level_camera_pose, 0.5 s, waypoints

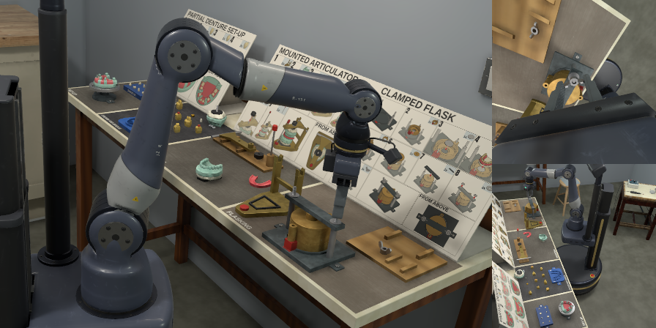R 245 559 1090, -1 100 0, -20 -1 -98, 39. Base. Camera 690, 4 41 91, 99 -10 0
R561640523499600500480499402039 B500500500

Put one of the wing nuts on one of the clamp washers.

R561641523500600500480500402000 B500499500
